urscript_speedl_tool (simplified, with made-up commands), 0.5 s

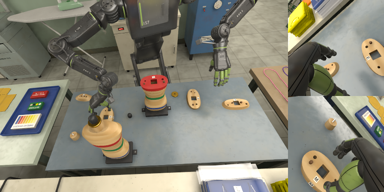R -312 663 429, 0 100 0, -95 0 -32, 64, tips 15 7 124, 24 86 125, 7 86 126, -10 41 66, -21 39 60. L 312 593 564, 1 100 0, -1 0 100, 96, tips 15 10 124, 21 -101 126, 3 -104 125, -13 -105 122, -28 -103 103. Base. Camera 738, -9 78 61, 99 11 0

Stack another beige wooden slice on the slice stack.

right: speedl(in_tool([0.007, 0.002, 0.001, -0.02, -0.02, 0.58]), a=5)
right: rq_move(86)
right: set_thumb([0.000, 0.000, 0.000])
right: set_index([0.000, 0.000, 0.000])
right: set_middle([0.000, 0.000, 0.000])
right: set_ring([0.000, 0.000, 0.000])
right: set_little([0.000, 0.000, 0.000])
left: speedl(in_tool([0.000, 0.000, 0.000, 0.00, 0.00, 0.00]), a=5)
left: rq_move(0)
left: set_thumb([0.000, 0.000, 0.000])
left: set_index([0.000, 0.000, 0.000])
left: set_middle([0.000, 0.000, 0.000])
left: set_ring([0.000, 0.000, 0.000])
left: set_little([0.000, 0.000, 0.000])
set_base([0.000, 0.000, 0.000])
